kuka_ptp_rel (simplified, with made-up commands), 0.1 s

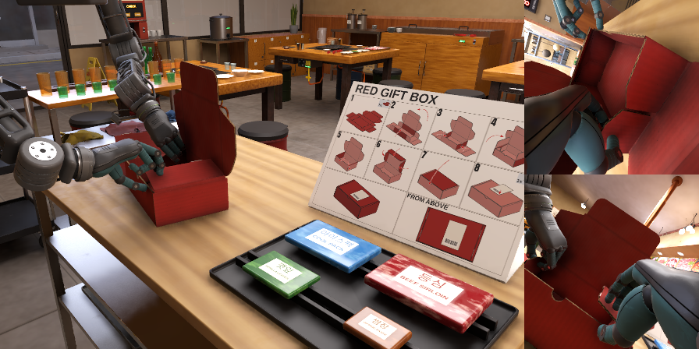R joints -62 -1 31 106 130 -60 -125, 144 -343 915, 59 26 -76, 70 31 64, 31, tips 15 22 124, 23 70 125, 6 67 125, -10 41 59. L joints 12 18 -89 104 -23 -53 10, 220 -121 864, 49 7 -87, -14 99 0, 0, tips 20 -36 106, 20 -50 107, 6 -45 63, -10 -43 56. Torso joints 531. Base. Camera 156 -1242 1262, 23 90 -37, 97 -25 -1

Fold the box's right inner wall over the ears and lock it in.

R: PTP_REL {A1 0.58, A2 0.03, A3 -0.11, A4 -0.84, A5 -0.13, A6 -0.17, A7 -0.33}
R: GRIP(42.4)
R: SET_thumb({thumb_x -0.1, thumb_y -5.4, thumb_z 1.3})
R: SET_index({index_x 0.0, index_y 8.2, index_z 1.0})
R: SET_middle({middle_x 0.0, middle_y 9.6, middle_z -0.2})
R: SET_ring({ring_x 0.0, ring_y -0.4, ring_z 3.7})
L: SET_thumb({thumb_x -1.5, thumb_y -0.2, thumb_z -0.6})
